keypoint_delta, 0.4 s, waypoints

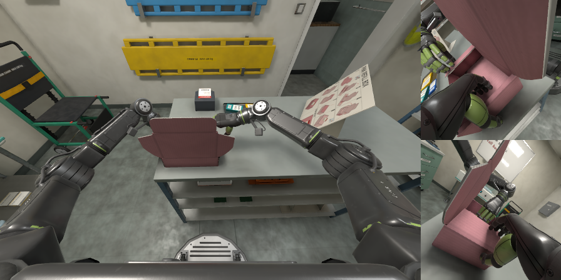R 16 456 423, -43 90 0, -90 -43 1, 63, tips 15 12 124, 21 86 126, 3 93 125, -13 83 122, -27 84 109. L -175 516 391, -7 100 -4, -97 -6 23, 68, tips 14 -5 124, 21 -88 126, 4 -88 125, -12 -89 122, -27 -91 109. Base. Head 0 49. Camera 1386, 0 75 66, 100 0 0

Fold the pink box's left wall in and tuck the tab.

R476506501536501500535528500t500501500i500494500m500502500r500493500l500494500 L501516499485494498493502497t500500500i500500500m500496503r500501500l500500501 B500500500
